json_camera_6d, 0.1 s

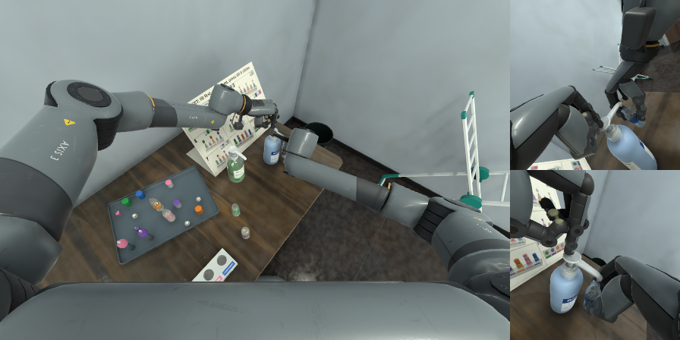R 121 -83 774, -25 41 88, 50 -72 48, 21, tips 17 26 123, 25 65 125, 6 63 124, -14 43 57. L 61 -163 742, 29 43 85, -89 44 8, 0, tips 23 -44 81, 23 -47 124, 6 -44 75, -13 -40 67. Base. Head 0 57. Camera 727, 0 -55 -84
{"right": {"position": [0.121, -0.083, 0.774], "rotation": [-0.831, -0.556, 0.023, 0.497, -0.724, 0.479], "gripper": 0.021, "thumb": [0.017, 0.026, 0.123], "index": [0.025, 0.065, 0.125], "middle": [0.006, 0.063, 0.124], "ring": [-0.014, 0.043, 0.057]}, "left": {"position": [0.061, -0.163, 0.742], "rotation": [0.340, 0.787, -0.514, -0.894, 0.441, 0.084], "gripper": 0.000, "thumb": [0.023, -0.044, 0.081], "index": [0.023, -0.047, 0.124], "middle": [0.006, -0.044, 0.075], "ring": [-0.013, -0.040, 0.067]}, "base": [0.000, 0.000, 0.000], "head": [-0.002, 0.994]}

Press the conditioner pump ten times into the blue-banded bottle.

{"right": {"position": [0.122, -0.083, 0.775], "rotation": [-0.831, -0.556, 0.023, 0.497, -0.723, 0.479], "gripper": 0.006, "thumb": [0.020, 0.047, 0.117], "index": [0.024, 0.052, 0.121], "middle": [0.006, 0.055, 0.120], "ring": [-0.013, 0.042, 0.056]}, "left": {"position": [0.061, -0.165, 0.738], "rotation": [0.339, 0.789, -0.513, -0.896, 0.437, 0.079], "gripper": 0.000, "thumb": [0.023, -0.044, 0.081], "index": [0.024, -0.047, 0.124], "middle": [0.006, -0.043, 0.075], "ring": [-0.013, -0.040, 0.067]}, "base": [0.000, 0.000, 0.000], "head": [-0.002, 0.993]}
